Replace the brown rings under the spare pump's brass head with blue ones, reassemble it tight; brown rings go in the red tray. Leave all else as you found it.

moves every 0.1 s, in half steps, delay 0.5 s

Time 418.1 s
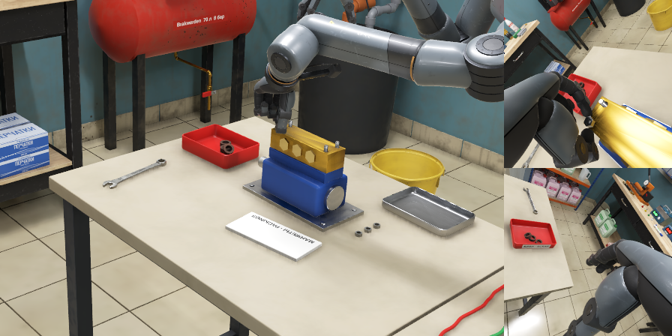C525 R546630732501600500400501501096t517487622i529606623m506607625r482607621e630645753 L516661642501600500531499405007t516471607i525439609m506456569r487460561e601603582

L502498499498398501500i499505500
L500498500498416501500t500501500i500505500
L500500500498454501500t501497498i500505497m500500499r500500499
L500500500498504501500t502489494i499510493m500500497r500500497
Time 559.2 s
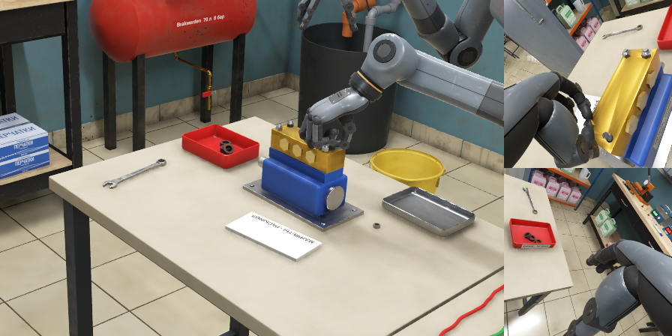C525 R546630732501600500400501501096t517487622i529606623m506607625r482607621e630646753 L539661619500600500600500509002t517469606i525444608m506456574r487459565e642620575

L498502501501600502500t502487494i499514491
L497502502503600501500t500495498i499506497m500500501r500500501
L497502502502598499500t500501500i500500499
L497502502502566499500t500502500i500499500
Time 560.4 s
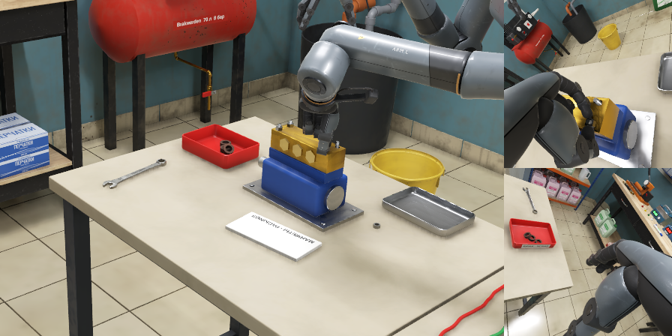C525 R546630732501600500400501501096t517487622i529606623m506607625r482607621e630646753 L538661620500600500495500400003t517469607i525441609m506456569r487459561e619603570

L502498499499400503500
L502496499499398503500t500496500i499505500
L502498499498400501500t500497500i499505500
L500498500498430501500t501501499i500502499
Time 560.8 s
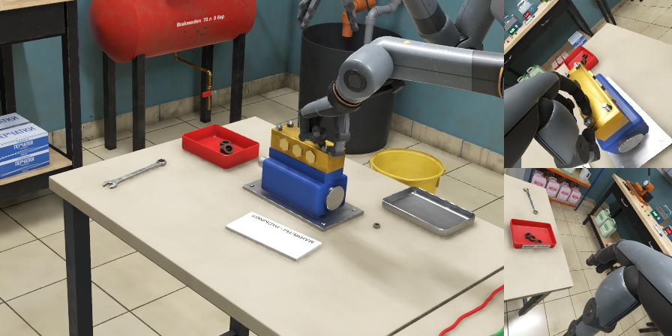C525 R547630732501600500400501501096t517487622i529606623m506607625r482607621e630646753 L539661619501600500568499426009t517472607i525436609m506456572r487459563e634601565

Lt502493496i500508495m500500498r500500498
L499502498500526500500t503486492i499513490m500500497r500500497
L497502499500574500500
L498502501500598500500i499512492m500500497r500500497
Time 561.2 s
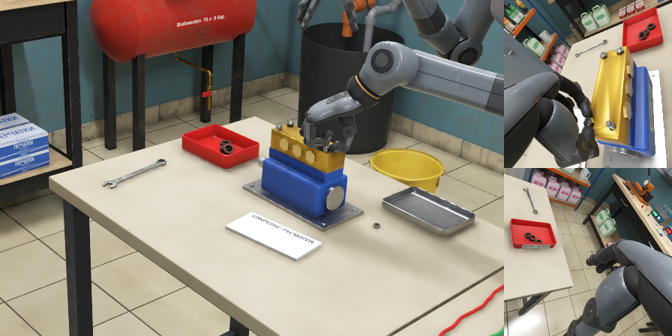C525 R547630732501600500400501501096t517487622i529606623m506607625r482607621e630646753 L539661619500600501600500491003t517468608i525441609m506456575r487459567e642616571

L498502501500602500500t503485493i499514491m500500497r500500497
L497502499500600500500t505484492i499515490m500500497
L497502499500596500500m500500497r500500497e450442483
L497502499502596499500t505482491i498517489m500500497
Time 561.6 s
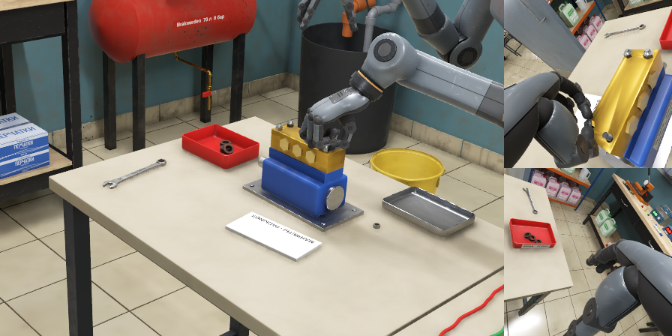C525 R546630732501600500400501501096t517487622i529606623m506607625r482607621e630646753 L539661619500600500598500519002t517468607i525443609m506456574r487459566e642621575

L497502499502600499500t505483492i499516490r500500498
L498502501503602501500t502492497i499508496m500500499r500499500
L498502501503602501500t500501500i500499500m500500502r500500502
L498500501502574499500t500502500r500500502
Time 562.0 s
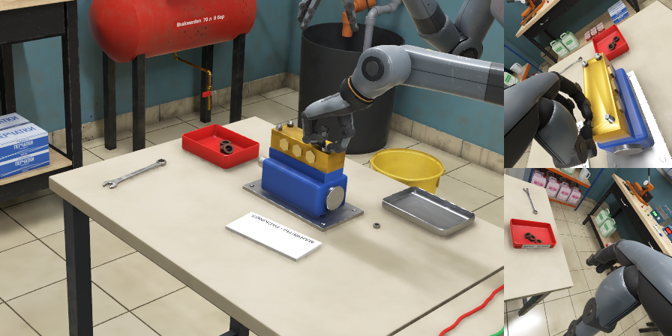C525 R547630732500600500400500501096t517487622i529606623m506607625r482607621e630646753 L539661619500600500582499443001t515467607i525443608m506456570r487459562e637603565

L498500501500534500500t500503500i500498500
Lt500504500i500498500
Lt500504500i500496500
Lt500502500i500496500
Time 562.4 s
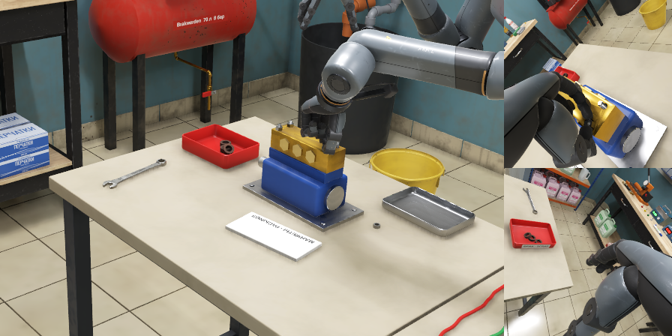C525 R547630732500600500400500501096t517487622i529606623m506607625r482607621e630646753 L539661620500600499523499403000t515466607i525443609m506456567r487459559e624602568

Li500496500m500500501r500500501
Lt501500501m500500503r500501503
L500500500500470500500t502500501m500500504r500501504
L499500498499428498500m500500504r500500504
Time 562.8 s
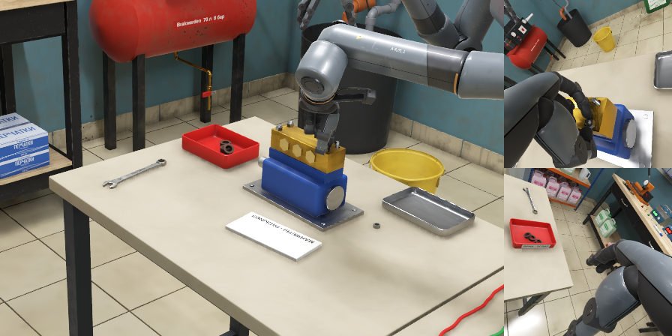C525 R546630732501600500400501501096t517487622i529606623m506607625r482607621e630646753 L538661620500600500490500401004t515469607i525441609m506456569r487459561e617604572

L501500495500404500500m500500503
L501500495500398500500
L503500498500400500500e570498484
L501500502501404502500m500500501e567534502
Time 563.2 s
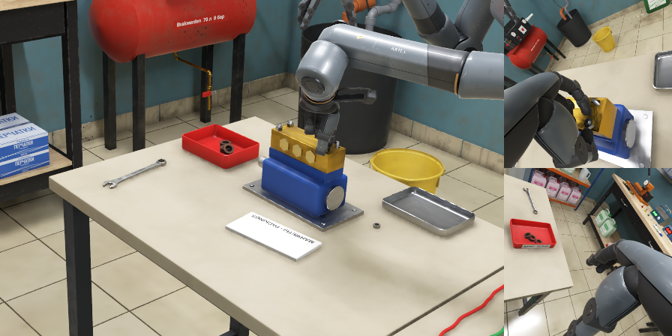C525 R546630732501600500400501501096t517487622i529606623m506607625r482607621e630646753 L538661620500600500490500401008t515471607i525437609m506456570r487459562e617604572

L501500502499402503500t500495500i499505500
L502498499499400503500e542574531
L502498496499398503500t500496500
L502498496498398501500t500503500i499505500
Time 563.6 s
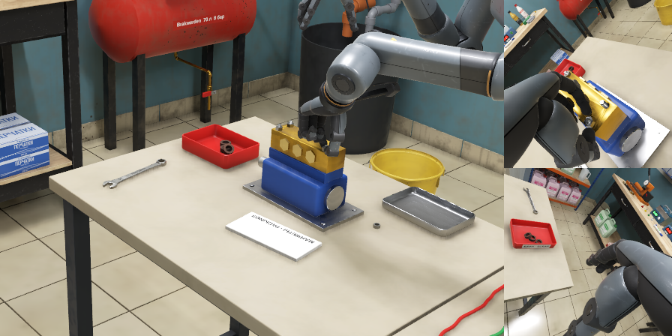C525 R547630732501600500400501501096t517487622i529606623m506607625r482607621e630646753 L538661619501600499551499414008t517471607i525436609m506456574r487459566e630600565

L500498500498422501500i500505500
L499500503498462501500t501498498i500504498m500500499
L500502500498516501500i500502498m500500498r500500498
L500502500500568500500t501495499i500502498m500500497
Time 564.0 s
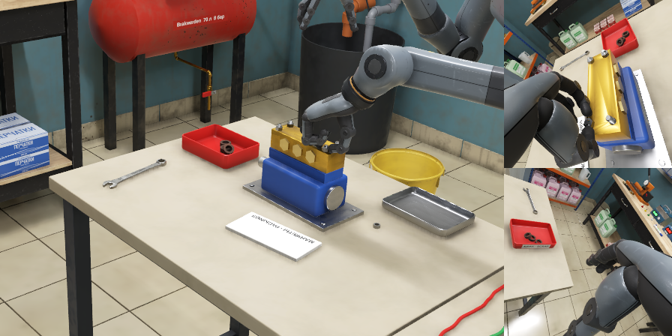C525 R546630732501600500400501501096t517487622i529606623m506607625r482607621e630646753 L539661619501600500595499469004t517468608i525440609m506456575r487459566e641610568

L500502500500594500500m500500497r500500498
L498502501500602500500i499505498r500500498
L497502502500602500500t500496499m500500498
L498502501502598499500i499506497e453438480
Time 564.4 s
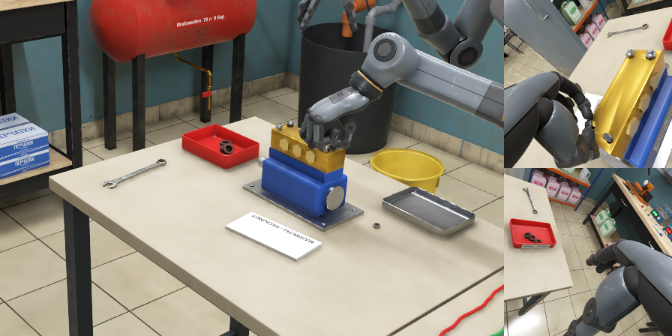C525 R546630732501600500400501501096t517487622i529606623m506607625r482607621e630646753 L539661619500600501597500522003t517470607i525444609m506456575r487459566e641623577

L497502499502598499500t500494498i499507496r500500499
L498502501502600499500m500500499
L498502501503602501500t500497499i500504498
L498502501503602501500t500501500i500501500m500500501r500500501
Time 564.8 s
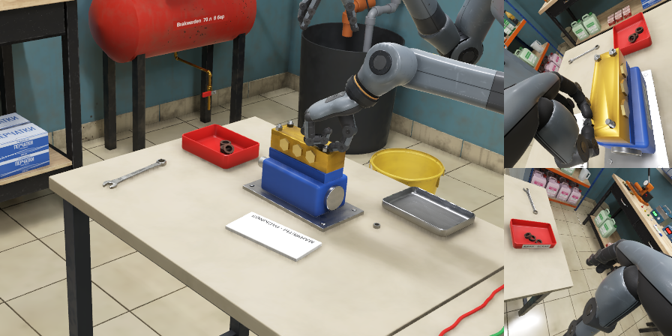C525 R547630732500600500400500501096t517487622i529606623m506607625r482607621e630646753 L539661619500600500593500463002t518468607i525442609m506456572r487459564e641609568

L498500501503580501500i500499500m500500501
L498502501500542500500t500503500i500498500
L500500500500490500500t500503500i500497500
L502500499499440498500t500504500i500497500
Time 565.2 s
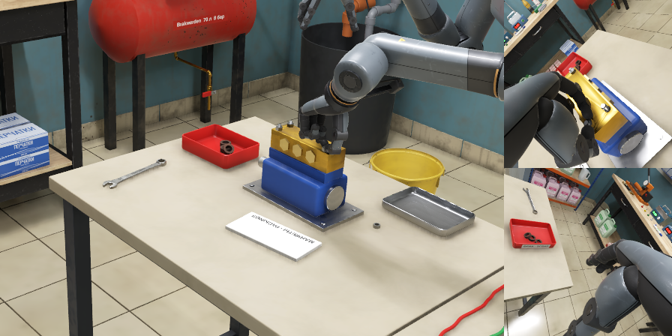C525 R547630732500600500400500501096t517487622i529606623m506607625r482607621e630646753 L539661619501600499544499410002t517468607i525442609m506456570r487459562e629601566

L502500496499410498500t500502501i500496500m500500501
L502500496498400501500t500500501m500500502r500500502
L501500497499400503500i500497500m500500503e571488478
L500498500501402502500m500500502e566526497
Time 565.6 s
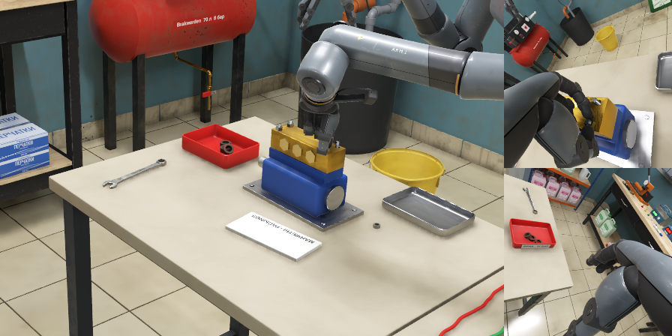C525 R546630732501600500400501501096t517487622i529606623m506607625r482607621e630646753 L538661620500600500491500400003t517469607i525441609m506456571r487459563e617604572

L500498500501402502500t500495500i500505500m500500502r500500502e560558515
L502498499499400503500i500505500
L502498499499398503500i500505500
L502498499498398501500t500502500i499505500
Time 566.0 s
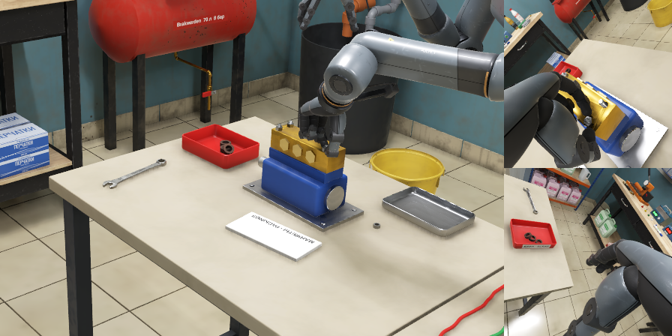C525 R547630732501600500400501501096t517487622i529606623m506607625r482607621e630646753 L538661619501600499538499408008t517472607i525438609m506456571r487459563e629601566

L500498500498416501500t501500499i500503499
L498500501498454501500t501492496i499509495m500500498r500500498
L500502500498504501500t502485492i499513490m500500497r500500497
L500502500500558500500t502487494i499510493
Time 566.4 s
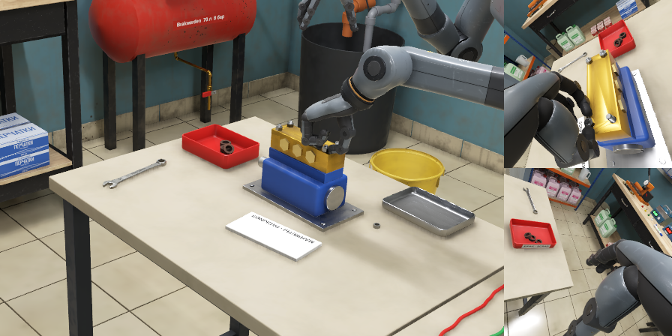C525 R546630732501600500400501501096t517487622i529606623m506607625r482607621e630646753 L539661619501600500594499466004t517468608i525440609m506456574r487459566e641610568

L498502501500592500500t503486494i499512493m500500497r500500497
L498502501500602500500t503486494i499513493m500500497r500500497
L498502501500600500500t503485493i499514492m500500497
L498504501500598500500i499514491m500500497r500500497e454430474
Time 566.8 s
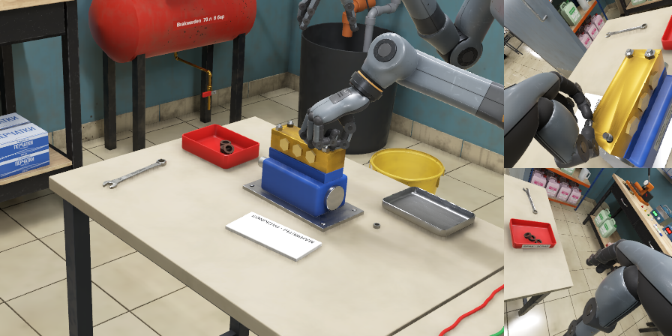C525 R546630732501600500400501501096t517487622i529606623m506607625r482607621e630646753 L539661619500600501598500522001t517468607i525444608m506456574r487459566e641624577

L498504501500598500500
L498504501502600499500t504483492i499515490m500500497r500500497
L498504501502602499500t502490496i499510495m500500499r500500499
L498504501503604501500t500498499i500502499m500500501r500500501
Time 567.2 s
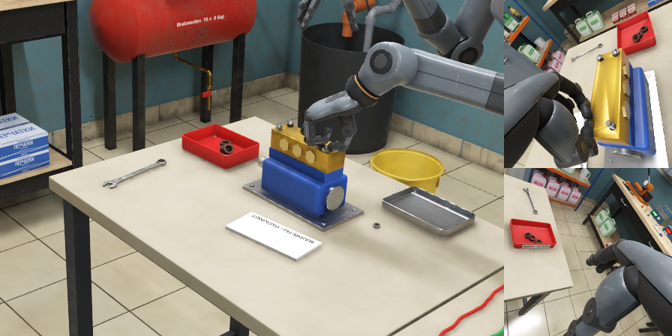C525 R547630732500600500400500501096t517487622i529606623m506607625r482607621e630646753 L539661619500600500594500466001t517467607i525443608m506456570r487459562e641610568

L498502501503588501500t500501500i500499500r500500502
L498502501500550500500t500502500i500498500
L498502501500518500500t500503500i500498500
Lt500504500i500497500
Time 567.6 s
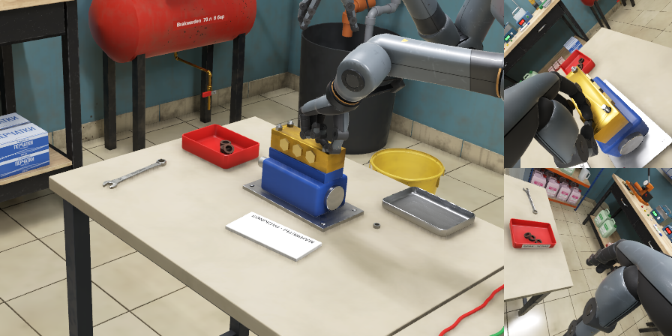C525 R547630732500600500400500501096t517487622i529606623m506607625r482607621e630646753 L539661620501600499548499412000t517467607i525443608m506456567r487459559e630601566

Lt500505500i501496500
Lt500502500
Li500497500m500500503r500500503
L500500500500484500500m500500505r500500504
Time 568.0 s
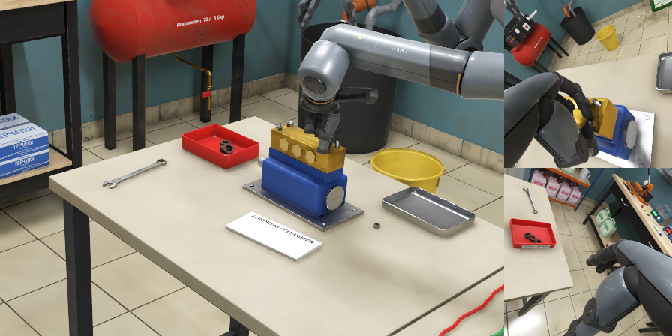C525 R546630732501600500400501501096t517487622i529606623m506607625r482607621e630646753 L538661620500600500492500400002t517467607i525442609m506456568r487459560e617604571

L499500498500446500500m500500505r500500505
L500500496500414500500t500500501m500500504
L502500496498400501500
L503500498498398501500r500500501e573486477
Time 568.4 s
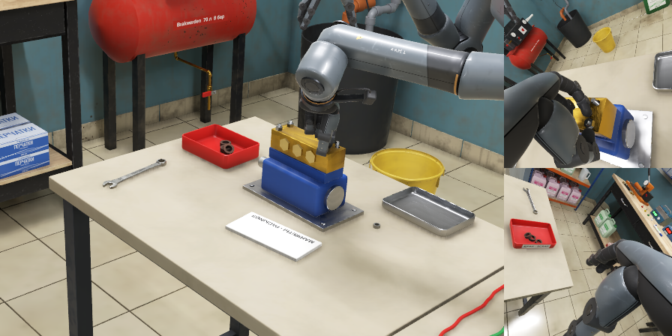C525 R547630732501600500400501501096t517487622i529606623m506607625r482607621e630646753 L539661620500600500490500401008t517472607i525438609m506456568r487459561e616604572

L503498501501402502500e568524496
L500498500501402502500t501496500i500503500e561554512
L501500497501400502500t501495500i500505500
L501498497498398501500
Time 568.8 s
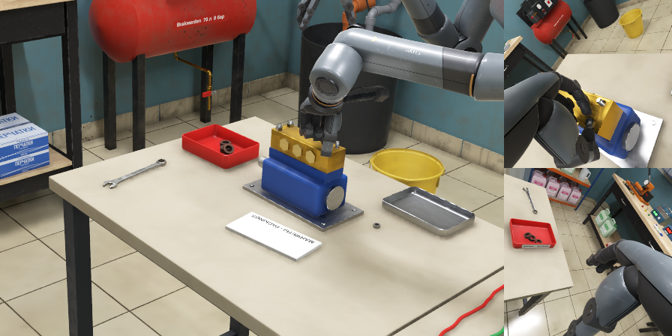C525 R546630732501600500400501501096t517487622i529606623m506607625r482607621e630646753 L538661619501600500525500403008t517471607i525437609m506456573r487459566e624602568

L503498498498398501500t500499500i500505500
L503498501499410503500t500503500i500505500
L501500502498446501500t500501499i500501499
L500502500497494499500t501497498i500502498m500500499r500500499
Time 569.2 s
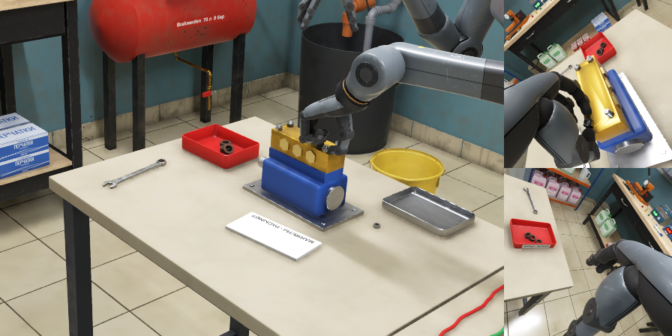C525 R546630732501600500400501501096t517487622i529606623m506607625r482607621e630646753 L539661619501600500584499446008t517471608i525437609m506456574r487459566e639606566

L499502498499548498500t501495498i500503498m500500498r500500498
L499502498500586500500
L498502501501600502500i500504499m500500498r500500498
L498502501500602500500t500495499i500505498m500500498r500500498
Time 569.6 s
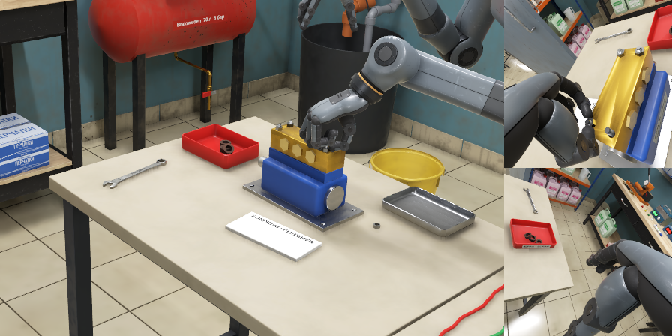C525 R547630732501600500400501501096t517487622i529606623m506607625r482607621e630646753 L539661618500600501600500507002t517468608i525442609m506456574r487459566e642622576

L498502501502600499500i500506497m500500498e456426470
L497504499502598499500t500495499
L497502499503598501500t501494498i500507496m500500499r500500499
L498502501503602501500t501496499i500505498
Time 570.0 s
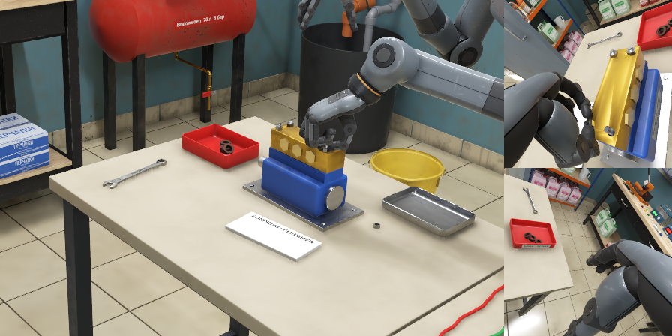C525 R547630732500600500400500501096t517487622i529606623m506607625r482607621e630646753 L539661619500600500599500488002t518468607i525442609m506456573r487459565e642616572

L497502502502602499500t500499499i500502499
L497502502502594499500t500501500i500499500m500500501r500500501
L497500502503558501500t500502500
L498500501500512500500t500503501i500498500
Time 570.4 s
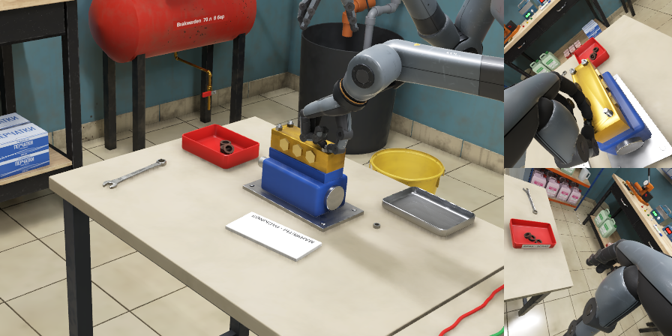C525 R547630732500600500400500501096t517487622i529606623m506607625r482607621e630646753 L539661619501600499566499425002t517468607i525442609m506456571r487459563e634602565

L502500499499460498500t500503500i500497500
L502500496500418500500i501496500
L502500496498402501500t500501500i501496500m500500501r500500501
L502500496498400501500m500500502r500500502
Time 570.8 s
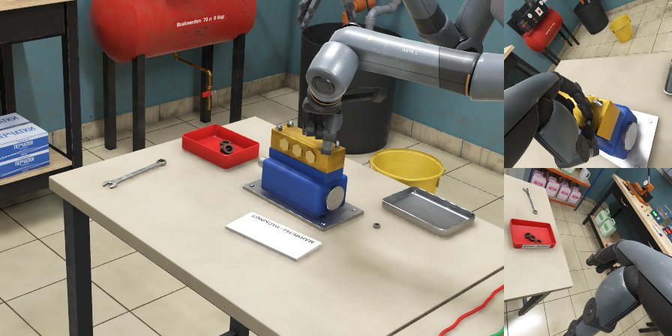C525 R547630732500600500400500501096t517487622i529606623m506607625r482607621e630646753 L539661620500600500500500400002t518468606i525442609m506456570r487459562e619604571

L500500500501400502500m500500502e570516493
L501500502501402502500t500498501i500503500m500500503r500500503e566552512
L502498499501400502500t500496500i500505500
L501498497499398503500t500496500
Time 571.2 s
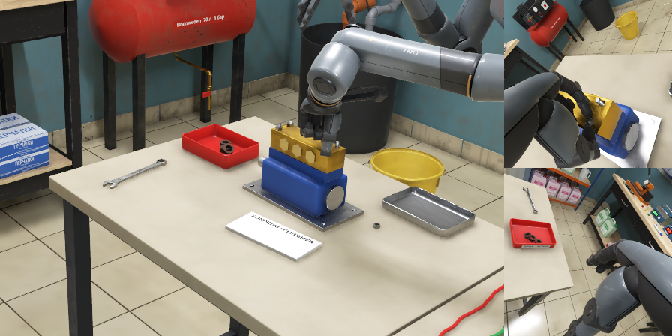C525 R546630732501600500400501501096t517487622i529606623m506607625r482607621e630646753 L538661619501600500522499403007t518471607i525439609m506456571r487459563e624603568

L501498497498398501500t500497500i500505500
L502498499498404501500t500502500i500505500
L501500502498438501500i500505500
L501500502498482501500t501498499i500503498r500500499
